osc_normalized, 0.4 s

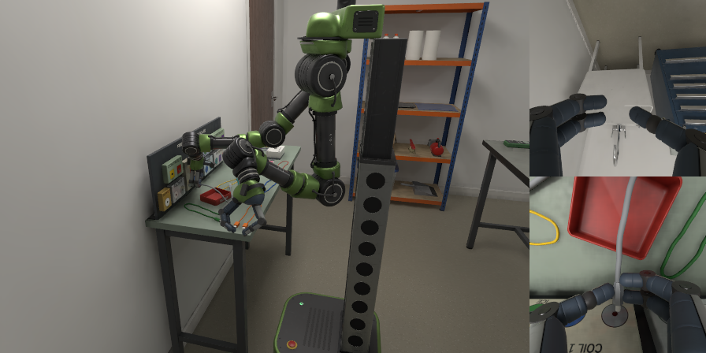R 639 -36 918, 5 0 -100, -10 100 0, 6, tips 0 -12 127, 12 11 130, -12 11 130. L 251 519 1051, 13 59 -80, -98 20 -1, 26, tips 0 22 130, 12 -21 131, -12 -21 131. Base. Camera -31 1280 1544, 24 -90 -37, -97 -26 0

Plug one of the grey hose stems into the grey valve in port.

[0.026, -0.016, -0.008, 0.000, 0.000, 0.000, 1.00, 0.000, 0.000, 0.000, 0.000, 0.000, 0.000, 0.000, 0.000, 0.000, 0.000, 0.000, 0.000, 0.000, 0.000, 0.000, 0.59, 0.000, 0.000, 0.000, 0.000, 0.000, 0.000, 0.000, 0.000, 0.000, 0.000, 0.000, 0.000]
